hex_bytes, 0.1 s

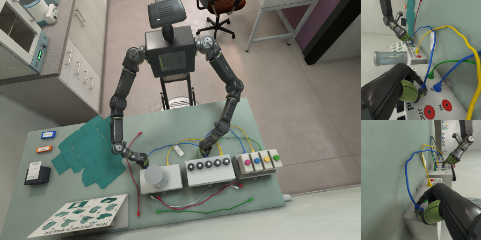R -314 1122 187, 19 76 -62, 96 -1 29, 1, tips 16 36 124, 20 57 125, 7 45 63, -10 43 56, -22 42 51. L 83 1066 244, 6 74 -67, 100 -1 7, 0, tips 17 -38 124, 16 -60 126, 7 -45 63, -10 -43 56, -22 -42 50. Base. Camera 1175, -7 91 42, 100 7 0

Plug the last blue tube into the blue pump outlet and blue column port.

7FD7FE7FE800800800FFF80680D7FA800800800800800800800800800800800800800800800800800800FFF800800800800800800800800800800800800800800800800800800
